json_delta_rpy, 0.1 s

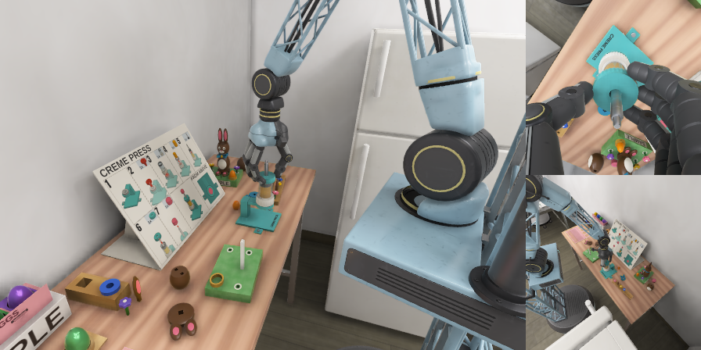R 523 -44 182, 1 0 -100, 57 82 0, 51, tips 0 -36 176, 30 25 178, 0 39 178, -30 25 178. Base. Camera 54 672 603, 50 -74 -45, -82 -57 3

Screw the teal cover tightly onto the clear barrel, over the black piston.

{"arm": {"position": {"x": -0.3, "y": 0.1, "z": 0.1}, "rotation": {"roll": -0.4, "pitch": 0.2, "yaw": -10.0}, "grip": 0.25, "thumb": {"thumb_x": 0.0, "thumb_y": -1.0, "thumb_z": 1.0}, "index": {"index_x": 0.0, "index_y": -2.7, "index_z": 0.3}, "middle": {"middle_x": 0.0, "middle_y": -3.0, "middle_z": 0.3}, "ring": {"ring_x": 0.0, "ring_y": -1.7, "ring_z": 1.7}}}
